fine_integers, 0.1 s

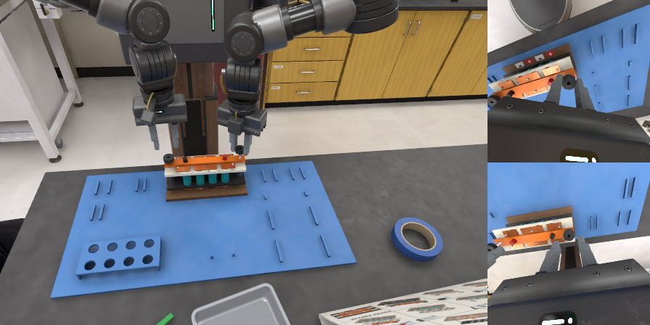R 408 -64 171, 0 0 -100, 6 -100 0, 34. L 409 120 138, 0 0 -100, 54 84 0, 24. Base. Camera 1005 12 662, -71 14 -69, 15 99 5
40816,-6371,17063,31393,922,54,3405,40919,12011,13848,-8749,-30146,-27,2430,0,0,0

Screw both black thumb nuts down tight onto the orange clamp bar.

40746,-6454,15691,31412,836,-13,3405,40938,12020,13204,-8749,-30144,-27,24,-12,-1,0
